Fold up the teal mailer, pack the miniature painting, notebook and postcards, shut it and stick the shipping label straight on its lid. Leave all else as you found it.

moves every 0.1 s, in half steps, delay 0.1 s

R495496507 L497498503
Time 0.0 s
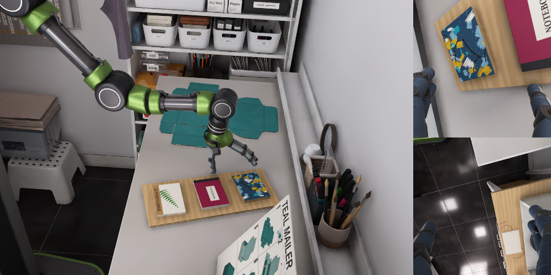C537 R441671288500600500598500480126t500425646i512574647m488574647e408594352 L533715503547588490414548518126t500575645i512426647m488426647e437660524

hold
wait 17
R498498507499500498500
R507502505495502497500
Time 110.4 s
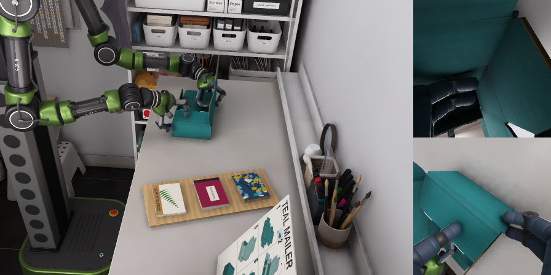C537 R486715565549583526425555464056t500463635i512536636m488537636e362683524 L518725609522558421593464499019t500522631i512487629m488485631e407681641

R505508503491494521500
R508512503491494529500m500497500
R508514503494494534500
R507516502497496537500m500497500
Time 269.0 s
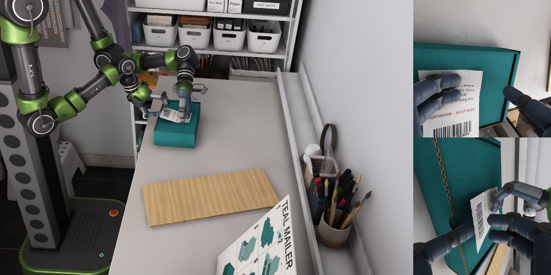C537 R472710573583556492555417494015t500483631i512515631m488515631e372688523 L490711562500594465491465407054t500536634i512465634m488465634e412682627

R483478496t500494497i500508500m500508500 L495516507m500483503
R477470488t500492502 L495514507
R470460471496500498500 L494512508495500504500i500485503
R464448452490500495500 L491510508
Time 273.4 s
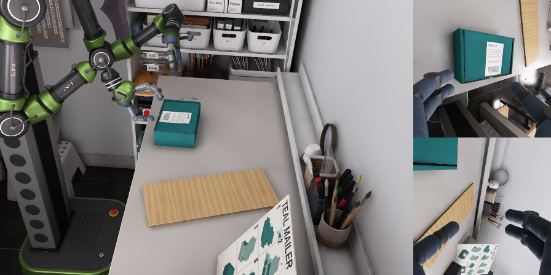C537 R468682536592532478537410523062t500460639i512539640m488539640e354684514 L479681610512581442485444418080t500549646i512452646m488452647e400686642

hold
hold
hold
hold
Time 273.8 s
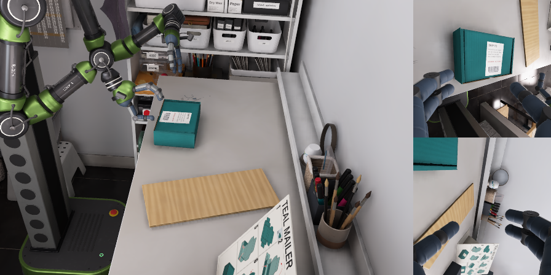C537 R468682536592532478537410523062t500460639i512539640m488539640e354684514 L479681610512581442485444418080t500549646i512452646m488452647e400686642

hold
hold
hold
hold
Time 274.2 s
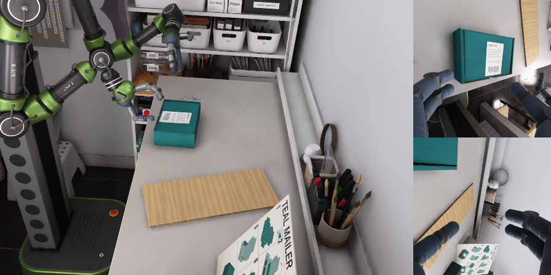C537 R468682536592532478537410523062t500460639i512539640m488539640e354684514 L479681610512581442485444418080t500549646i512452646m488452647e400686642

done
